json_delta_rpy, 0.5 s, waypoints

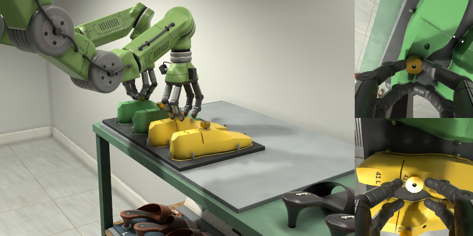R 568 -73 104, 0 -7 -100, 98 18 -1, 33, tips 19 -24 147, 18 24 147, -18 24 147, -18 -24 147. L 558 174 105, -6 -3 -100, 43 -90 0, 18, tips 20 17 146, 18 -18 146, -18 -5 142, -18 5 142. Base. Camera -124 -1114 474, 52 80 -29, 84 -54 0

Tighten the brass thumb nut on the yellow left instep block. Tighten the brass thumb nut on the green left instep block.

{"right": {"position": {"x": 0.1, "y": 0.0, "z": -0.1}, "index": {"index_x": 0.0, "index_y": -0.1, "index_z": 0.1}, "middle": {"middle_x": 0.0, "middle_y": -0.2, "middle_z": -0.5}, "ring": {"ring_x": 0.0, "ring_y": -0.3, "ring_z": 0.1}}, "left": {"position": {"x": -0.2, "y": 0.3, "z": 0.6}, "rotation": {"roll": 0.0, "pitch": -0.1, "yaw": -0.5}, "grip": 0.18, "thumb": {"thumb_x": -0.7, "thumb_y": 3.1, "thumb_z": 0.4}, "index": {"index_x": 0.0, "index_y": -2.3, "index_z": 0.6}, "middle": {"middle_x": 0.0, "middle_y": -2.2, "middle_z": 1.0}, "ring": {"ring_x": 0.0, "ring_y": 2.1, "ring_z": 0.9}}, "base": {"forward": 0.1, "left": 0.0, "turn_left": 0.0}}
